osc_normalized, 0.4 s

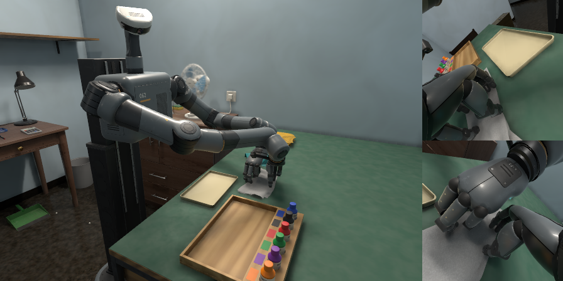R 574 192 19, 0 0 -100, -12 99 0, 42, tips 17 17 124, 26 76 124, 6 76 124, -13 40 66. L 488 189 19, -1 0 -100, 16 99 0, 42, tips 17 -17 124, 26 -76 125, 6 -76 124, -13 -41 67. Base. Camera 729 -789 536, -39 86 -33, 91 41 0

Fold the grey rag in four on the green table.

[-0.001, -0.004, -0.033, 0.000, 0.000, 0.000, 0.12, 0.000, 0.000, 0.000, 0.000, 0.000, 0.000, 0.000, 0.000, 0.000, 0.000, 0.000, 0.000, -0.002, -0.001, -0.029, 0.000, 0.000, 0.000, 0.11, 0.000, 0.000, 0.000, 0.000, 0.000, 0.000, 0.000, 0.000, 0.000, 0.000, 0.000, 0.000, 0.000, 0.000, 0.000]
